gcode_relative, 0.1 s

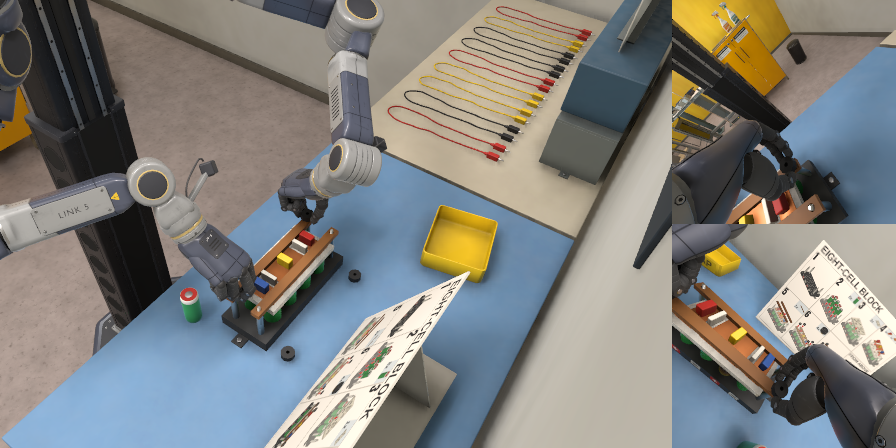R 402 -123 112, 0 -1 -100, 99 12 0, 20, tips 15 27 124, 23 63 126, 7 62 125, -10 41 66, -21 39 60. L 403 98 113, 1 1 -100, 99 -14 0, 18, tips 15 -29 124, 24 -63 125, 6 -62 125, -10 -40 63, -21 -39 57. Base. Camera 829 -519 889, -34 59 -73, 83 55 5

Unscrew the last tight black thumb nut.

T1 G91 G1 X0.5 Y-0.4 Z1.0 A0.1 B0.3 C10.5 S2.4
T1 M100 (thumb) 0.5 2.3 -1.0
T1 M100 (index) -0.5 -1.9 -1.0
T1 M100 (little) 1.0 0.2 -0.2
T2 G91 G1 X-0.3 Y-0.2 Z0.3 A0.0 B-0.1 C11.1 S3.3
T2 M100 (thumb) 0.1 -2.0 -1.3
T2 M100 (index) -0.1 1.3 -0.6
T2 M100 (middle) -1.1 1.5 -1.4
T2 M100 (little) -0.6 -0.1 -2.7
